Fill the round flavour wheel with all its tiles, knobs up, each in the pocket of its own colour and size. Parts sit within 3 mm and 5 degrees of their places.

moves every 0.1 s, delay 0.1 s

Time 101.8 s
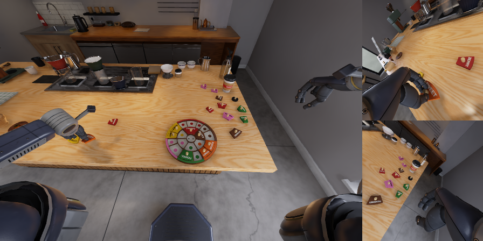C549 R616574338500600500504500600020t515529624i524564625m506564625r490540566l479539560e618577259 L378622332500600500583500445007t515466625i524443625m507445625r490460565l479461558e369554246

L548499500500507500500e501502520
L555499499500511500500e503501525
L556499499500514500500e504500527
L556499500500517500500e504501527
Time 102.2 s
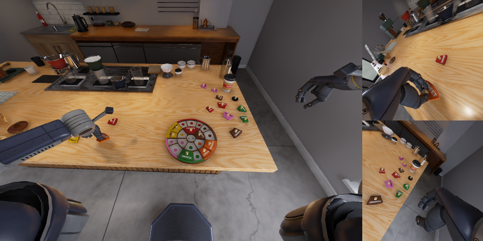C549 R616573338500600500504500600020t515529624i524564625m506564625r490540566l479539560e618577259 L399621332500600500575500433007t515466625i524443625m507445625r490460565l479461558e369554253

L556500499500521500500e506503528
L556501499500524500500e506503527
L556500499500526499500e508501528
L557499499500528499500e509501528
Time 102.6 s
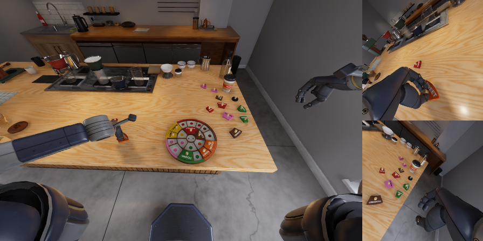C549 R616573338500600500504500600020t515529624i524564625m506564625r490540566l479539560e618577259 L424622332499600500549501413007t515466625i524443625m507445625r490460565l479461558e372555265

L556499500500529500500e510501528
L556500500500530500500e513501530
L556500499500531499500e514500529
L555499499500531499500e517500530
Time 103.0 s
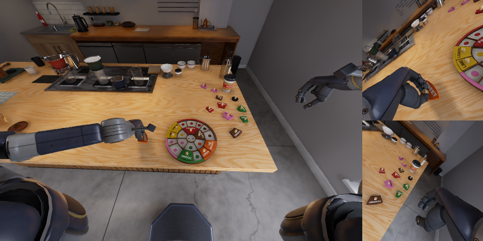C549 R616573338500600500504500600020t515529624i524564625m506564625r490540566l479539560e618577259 L450622332499600500505500400007t515466625i524443625m507445625r490460565l479461558e377555278

L555499500500530499500e521497531
L556499500500528499500e525499534
Re500501500 L556499499500526500500e529499534
L556500499500524500500e532498534
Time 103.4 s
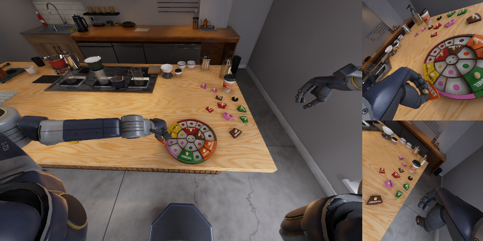C549 R616573338500600500504500600020t515529624i524564625m506564625r490540566l479539560e618577259 L475622332500600500461500408007t515466625i524443625m507445625r490460565l479461558e386555293

L555500500500522499500e535499531
L555500500500519499500e538504529
L555501499500515499500e542506528
L553503499500511499500e544507524
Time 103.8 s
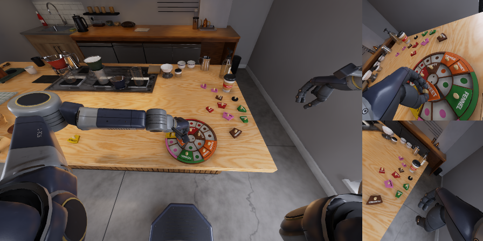C549 R616573338500600500504500600020t515529624i524564625m506564625r490540566l479539560e618577258 L500622332499600500433499425007t515466625i524443625m507445625r490460565l479461558e403554307

L547505499501509499500e542506519
L533504499501506499500
L517502499
L506500499
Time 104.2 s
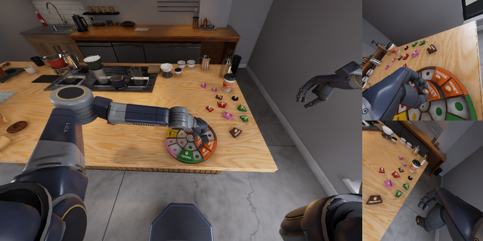C549 R616572338500600500504500600020t515529624i524564625m506564625r490540566l479539560e618576259 L518623332500600500425500434007t515466625i524443625m507445625r490460565l479461558e420555315

hold
hold
hold
L499500499500501500500
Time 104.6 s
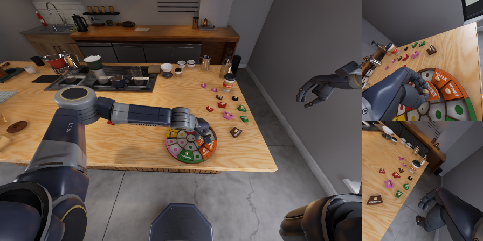C549 R616572338500600500504500600020t515529624i524564625m506564625r490540566l479539560e618576259 L520623332500600500425500434007t515466625i524443625m507445625r490460565l479461558e422556316

hold
hold
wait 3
L498499499
hold
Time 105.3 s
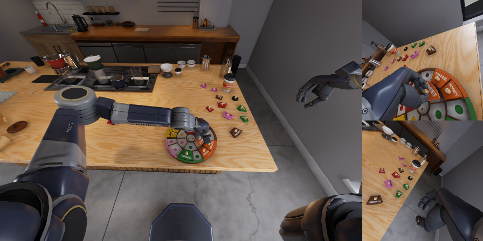C549 R616572338500600500504500600020t515529624i524564625m506564625r490540566l479539560e618576259 L520623332500600500425500434007t515466625i524443625m507445625r490460565l479461558e422556316

hold
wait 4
L499501499499500500500
L499503499498500499500
L499506499497500499500
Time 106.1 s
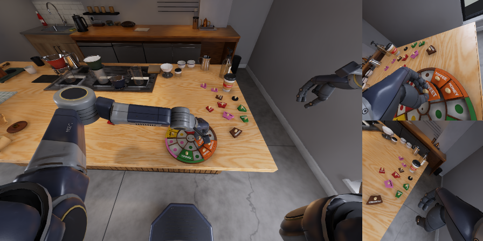C549 R616572338500600500504500600020t515529624i524564625m506564625r490540566l479539560e618576259 L519623332500600499425500434007t515466625i524443625m507445625r490460565l479461558e421556316

L498509500
L498510499
L499509499
L499507499
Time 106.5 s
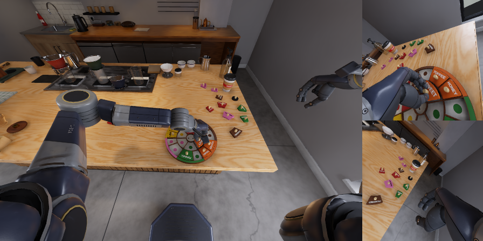C549 R616572338500600500504500600020t515529624i524564625m506564625r490540566l479539560e618576259 L519627332501600496425498434007t515466625i524443625m507445625r490460565l479461558e421559316

L499506499
L499505499
L499504499e501501500
L499503499e500500500
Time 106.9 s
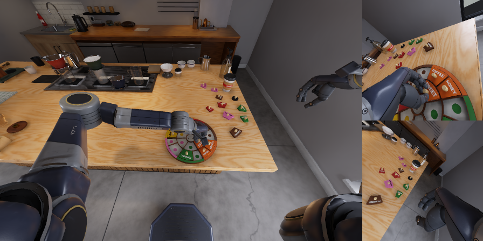C549 R616572338500600500504500600020t515529624i524564625m506564625r490540566l479539560e618576259 L519630332501600497425498434007t515466625i524443625m507445625r490460565l479461558e421561316

L498502499e500500500
L499501499e499501500
hold
hold
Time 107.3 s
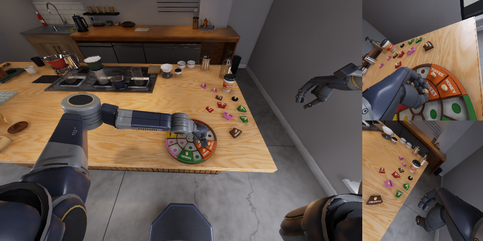C549 R616573338500600500504500600020t515529624i524564625m506564625r490540566l479539560e618577258 L519632332501600497425498434007t515466625i524443625m507445625r490460565l479461558e422562315

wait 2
Lt501500500
Lt500502500i500498500m500498500
Lt500503500i500497500m500497500
Lt500503500i500496500m500496500
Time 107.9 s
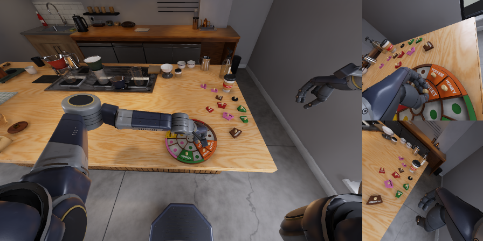C549 R616573338500600500504500600020t515529624i524564625m506564625r490540566l479539560e618577258 L519632332501600497425499434008t515466625i524442625m507445625r490460565l479461558e422562315

Lt500501500i500498500m500495500
Lr500500501l500500501
hold
hold
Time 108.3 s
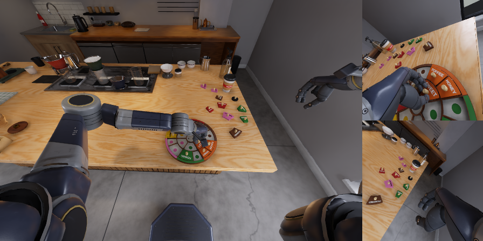C549 R616573338500600500504500600020t515529624i524564625m506564625r490540566l479539560e618577258 L519632332501600497425499434014t515469625i524439625m507439625r490460565l479461559e422562315

hold
L499496499t500503500i500496501m500496501
L499491498
L499484498
L497479499e496486500
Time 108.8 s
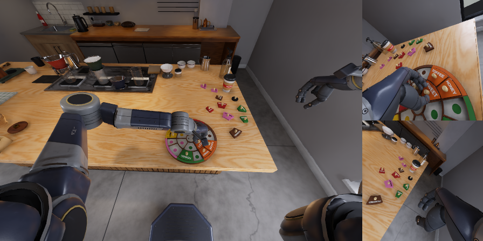C549 R616573338500600500504500600020t515529624i524564625m506564625r490540566l479539560e618577258 L519630332501600497425498434020t515471625i524436626m507436626r490460566l479461559e421562315

L491482502e491486498
L482488504e485489495
L467494508e471493489
L453498512e460496482
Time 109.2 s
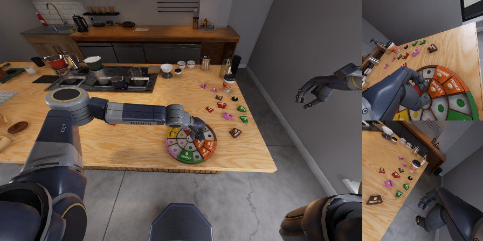C549 R616573338500600500504500600020t515529624i524564625m506564625r490540566l479539560e618577258 L514623334501600497425499434021t515471625i524435626m507435626r490460566l479461559e417556314

L445499515e456496476
Re500499500 L443499515e458495472
L443500515500499500500e461495470
Re500499502 L444500516e466498469
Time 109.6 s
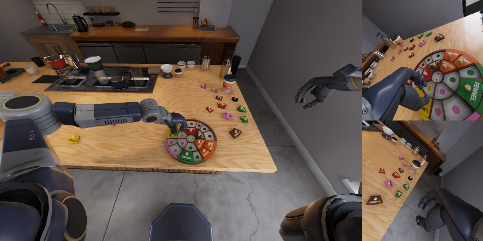C549 R616573338500600500504500600020t515529624i524564625m506564625r490540566l479539560e618577258 L490623341501600497425499434021t515472625i524435626m507435626r490460566l479461559e399554304

Re500500502 L443500516e469501469
L443500515501500500500e472506468
L443499516e477508470
L443500515501500501500
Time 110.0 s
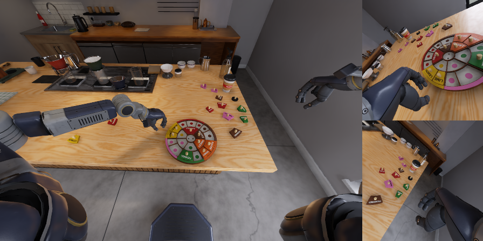C549 R616573338500600500504500600020t515529624i524564625m506564625r490540566l479539560e618577258 L465623349502600498426500433021t515472625i524435626m507435626r490460566l479461559e384555289

L443500515
L443499516e489512479
L443500516501500501500e493512484
L443500515e495512487
